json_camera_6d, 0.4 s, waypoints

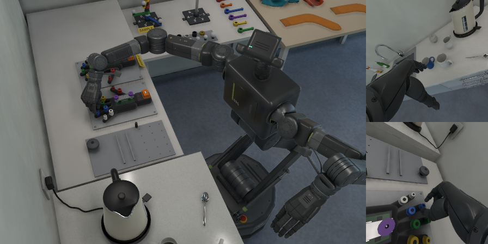R -396 -58 1734, -4 66 75, -26 72 -65, 9, tips 15 30 124, 15 64 126, 6 44 64, -10 42 57, -22 41 52. L 318 282 1132, -4 62 79, 83 -42 37, 96, tips 15 12 123, 21 -106 124, 4 -106 125, -13 -107 122, -28 -104 102. Base. Camera 2250, 4 -62 -78
{"right": {"position": [-0.396, -0.058, 1.734], "rotation": [0.965, 0.221, -0.140, -0.258, 0.718, -0.646], "gripper": 0.009, "thumb": [0.015, 0.030, 0.124], "index": [0.015, 0.064, 0.126], "middle": [0.006, 0.044, 0.064], "ring": [-0.010, 0.042, 0.057], "little": [-0.022, 0.041, 0.052]}, "left": {"position": [0.318, 0.282, 1.132], "rotation": [-0.554, -0.667, 0.499, 0.832, -0.417, 0.366], "gripper": 0.096, "thumb": [0.015, 0.012, 0.123], "index": [0.021, -0.106, 0.124], "middle": [0.004, -0.106, 0.125], "ring": [-0.013, -0.107, 0.122], "little": [-0.028, -0.104, 0.102]}, "base": [0.000, 0.000, 0.000]}

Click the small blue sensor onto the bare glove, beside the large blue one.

{"right": {"position": [-0.396, -0.058, 1.734], "rotation": [0.965, 0.220, -0.140, -0.257, 0.718, -0.646], "gripper": 0.003, "thumb": [0.015, 0.036, 0.124], "index": [0.015, 0.059, 0.126], "middle": [0.006, 0.043, 0.075], "ring": [-0.010, 0.040, 0.066], "little": [-0.021, 0.039, 0.060]}, "left": {"position": [0.318, 0.282, 1.132], "rotation": [-0.554, -0.667, 0.499, 0.832, -0.417, 0.366], "gripper": 0.096, "thumb": [0.015, 0.012, 0.123], "index": [0.021, -0.106, 0.124], "middle": [0.004, -0.106, 0.125], "ring": [-0.013, -0.107, 0.122], "little": [-0.028, -0.104, 0.102]}, "base": [0.000, 0.000, 0.000]}
